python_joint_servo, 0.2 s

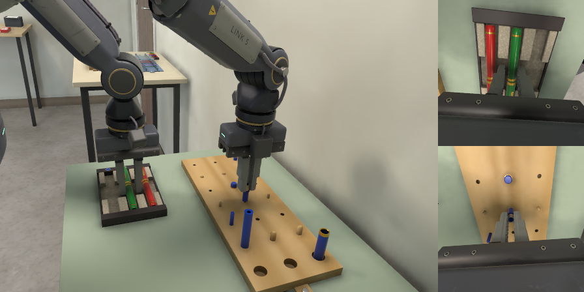R joints 8 64 18 65 -43 60 -65, 610 -180 43, 0 0 -100, 100 0 0, 9. L joints -65 77 -42 93 43 40 98, 404 -77 8, 0 1 -100, -100 0 0, 19. Torso joints 543. Base. Camera 347 -657 374, 35 83 -43, 93 -36 6
right.servo_j([0.146, 1.120, 0.323, 1.131, -0.752, 1.056, -1.138])
right.gripper.move(0.009)
left.servo_j([-1.135, 1.352, -0.728, 1.629, 0.757, 0.705, 1.714])
left.gripper.move(0.019)
torso.move(0.543)
base.move(0.000, 0.000, 0.000)

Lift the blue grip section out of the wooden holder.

right.servo_j([0.140, 1.095, 0.328, 1.133, -0.742, 1.079, -1.143])
right.gripper.move(0.000)
left.servo_j([-1.148, 1.331, -0.741, 1.636, 0.746, 0.724, 1.721])
